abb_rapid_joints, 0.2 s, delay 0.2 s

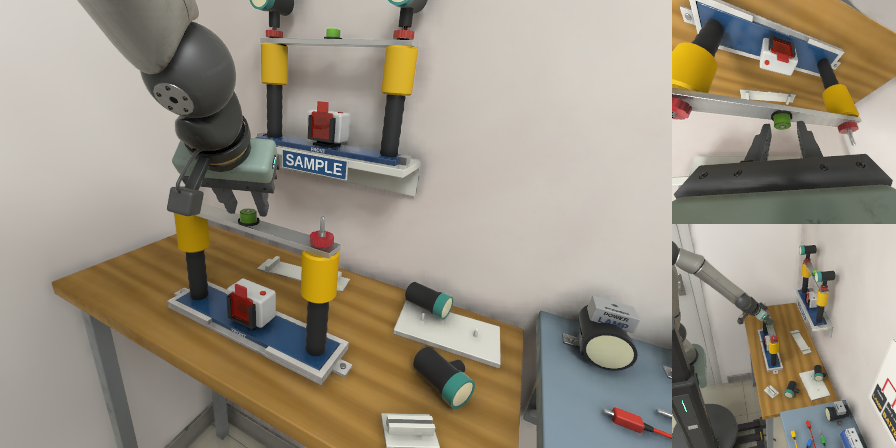R joints 68 4 -20 136 78 15 -94, 106 -454 220, 25 -58 -78, 92 39 1, 36. Torso joints 517. Base. Camera -216 -95 394, 41 -83 -38, -88 -46 7
MoveAbsJ [68.5,4.2,-20.4,135.8,77.9,15.3,-93.8], vmax, fine, tool0;
g_MoveTo 36.3;
Set_torso [517.3];
Set_base [0.0,0.0,0.0];

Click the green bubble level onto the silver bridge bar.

MoveAbsJ [62.7,4.1,-24.9,130.4,39.4,19.1,-54.2], vmax, fine, tool0;
Set_base [0.0,0.1,0.0];
